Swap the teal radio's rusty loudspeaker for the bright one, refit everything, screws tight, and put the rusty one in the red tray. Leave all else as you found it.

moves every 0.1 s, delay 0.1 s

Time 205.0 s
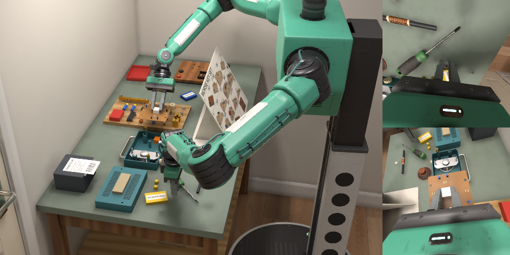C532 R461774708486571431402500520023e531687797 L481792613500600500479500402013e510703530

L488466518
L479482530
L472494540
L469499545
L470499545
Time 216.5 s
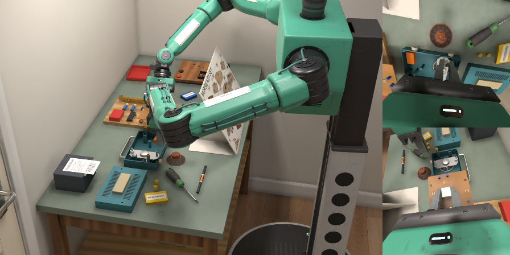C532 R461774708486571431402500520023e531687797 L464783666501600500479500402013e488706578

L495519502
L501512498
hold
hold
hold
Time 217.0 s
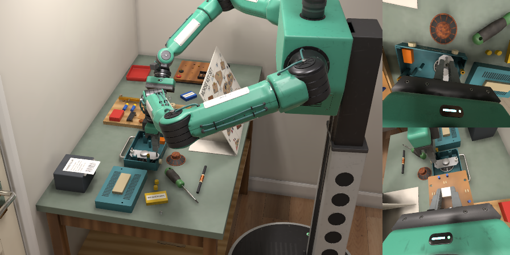C532 R461774708486571431402500520023e531687797 L463788666500600500479500402013e488709580

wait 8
L502500498
hold
L501501498500500501500
L500503499
L501505499
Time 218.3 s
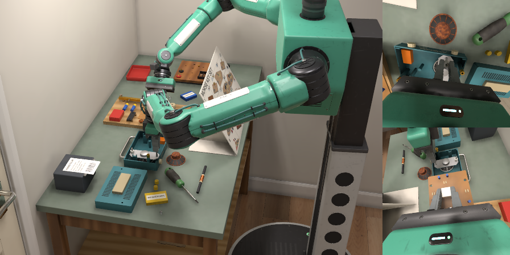C532 R461774708486571431402500520023e531687797 L463789666499600500479500402013e489709579

L501505499
L501505499
L501505499
L501505499
L501505499
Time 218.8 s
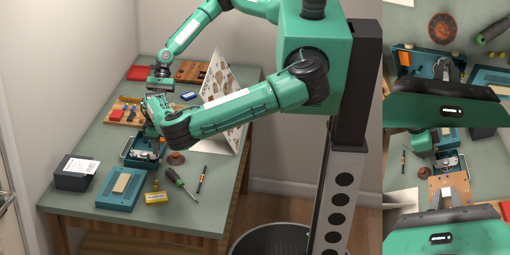C532 R461774708486571431402500520023e531687797 L463793666499600500479500402013e489711580

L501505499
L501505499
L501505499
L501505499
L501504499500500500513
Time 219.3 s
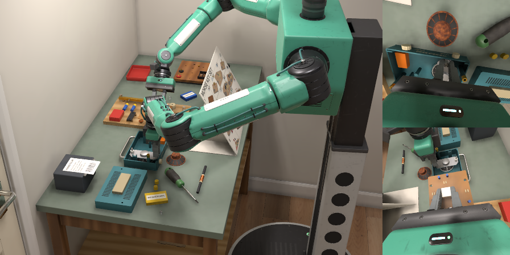C532 R461774708486571431402500520023e531687797 L463796666500600500479500402013e490713581

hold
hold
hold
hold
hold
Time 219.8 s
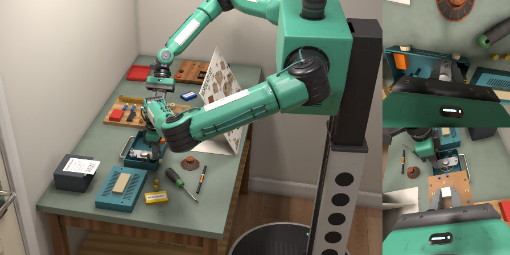C532 R461774708486571431402500520023e531687797 L463797666500600500479500402026e490713581

L501489499
L501479499e496488498
L501468497e495482494
L501464494500502500503e496481490
L501471486500513500500e498484485
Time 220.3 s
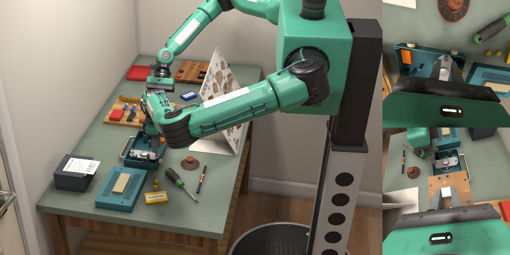C532 R461774708486571431402501520023e531687797 L463785665499600500478500402026e488706577

R501499497 L502485478500526500500e500487480
R499499491 L501494468500537500500e503489473
R497500483 L501498461500543500500e506489468
R495501471 L502499457500546500500e508489466
R493503460 L502500456500547500500e509489467
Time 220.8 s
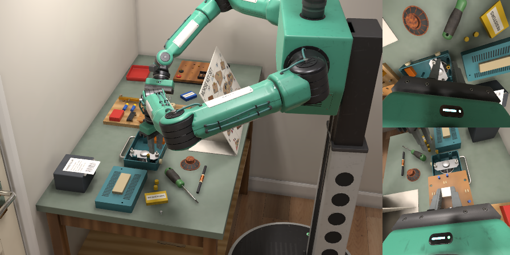C532 R460774702486571431402501520023e527687793 L463781648499600500422500437029e490699562

R491503454 L502500457499546500500
R491504452 L502499459499545500500
R492505454 L502501464500542499500
R493508458 L502504469500537500500
R495515471500501500500 L502512479499524500500
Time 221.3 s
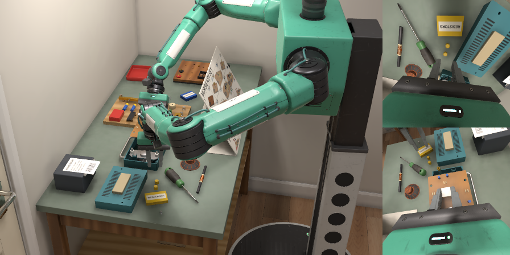C532 R455778678486571431402501520023e513689777 L464782628500600501401500510029e497695546

R497522484e489516480 L501520488499512500500e502506499
R499523495e495517488 L501523496e499509505
R501518500e499517494 L501521500e499510506
R502509501e501512498 L502513501
hold
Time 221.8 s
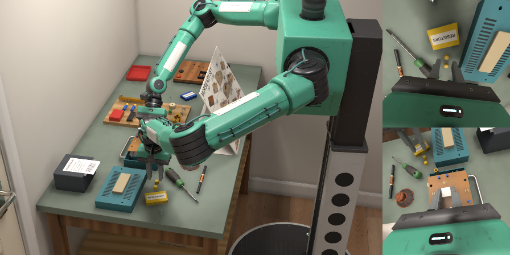C532 R454788673486571431402501521023e510696771 L464792625500600500402500521029e498699546

hold
R501499500
hold
R501499500
L500499501
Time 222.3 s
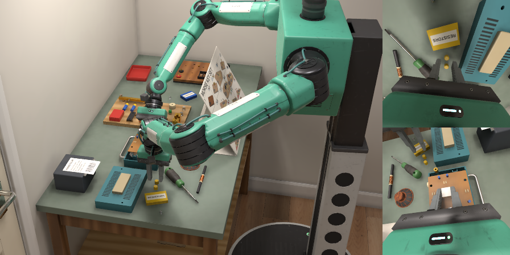C532 R454788673486571431402501521023e510696771 L464792625500600500402500521029e498699546

R501498501
L501499501
hold
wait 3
R502499500
hold
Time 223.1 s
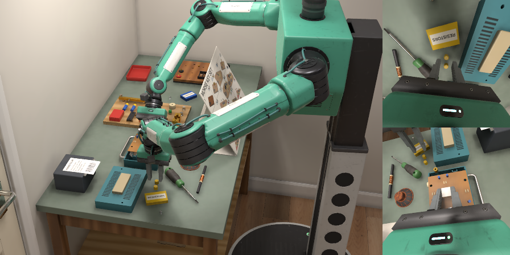C532 R454788673486571431402501521023e510696772 L464792625500600500402500521029e497699547

hold
hold
L501504499
L501510499
L501516499
L501518499
